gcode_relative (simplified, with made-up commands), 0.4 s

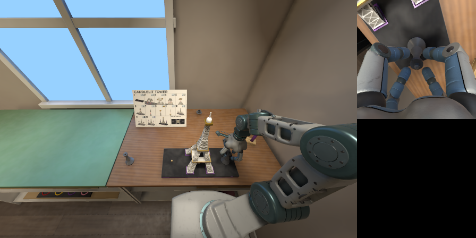R 370 -134 122, 0 -1 -100, 34 -94 1, 41, tips 0 -30 158, 30 0 157, 0 30 157, -30 0 157. Base. Head 0 45. Camera 21 163 754, 71 0 -71, 0 -100 0

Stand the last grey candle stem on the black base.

G91 G1 X-36.8 Y17.0 Z63.8 A0.1 B0.2 C12.9 S45.5
